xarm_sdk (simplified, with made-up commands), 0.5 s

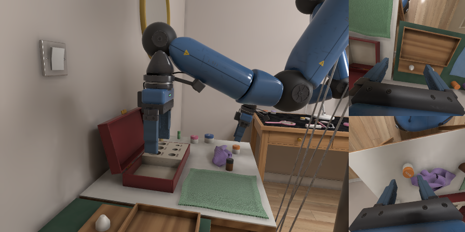R 311 -242 81, 26 0 -97, -1 100 0, 55. L 531 353 232, 0 0 -100, 0 100 0, 94. Base. Camera 388 845 404, 21 -96 -21, -98 -22 3
right.set_servo_cartesian([311.2, -242.5, 80.9, 180.0, 14.8, -179.7])
right.set_gripper_position(495)
left.set_servo_cartesian([531.3, 352.7, 232.5, 180.0, 0.0, -180.0])
left.set_gripper_position(850)
base.move(0.0, 0.0, 0.0)

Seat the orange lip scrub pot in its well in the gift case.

right.set_servo_cartesian([309.9, -235.5, 37.3, 180.0, 14.8, -179.7])
right.set_gripper_position(287)
left.set_servo_cartesian([530.7, 352.6, 232.9, 180.0, 0.0, -180.0])
base.move(-0.1, -0.1, 0.0)
